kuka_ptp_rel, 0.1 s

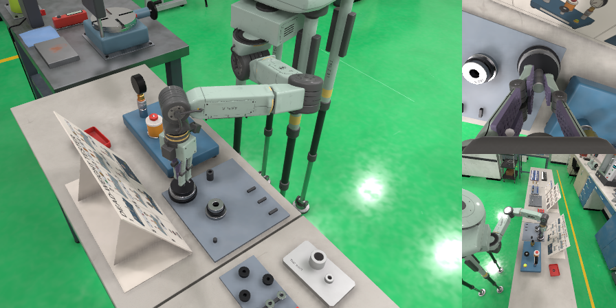R joints -69 105 80 99 73 97 141, 702 144 85, 0 0 -100, 11 -99 0, 14. Torso joints 617. Base. Camera 1191 740 908, -55 -46 -70, -66 75 2

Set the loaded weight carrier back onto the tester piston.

PTP_REL {A1 -0.01, A2 0.54, A3 -0.66, A4 -0.32, A5 -0.56, A6 0.57, A7 0.06}
GRIP(6.5)
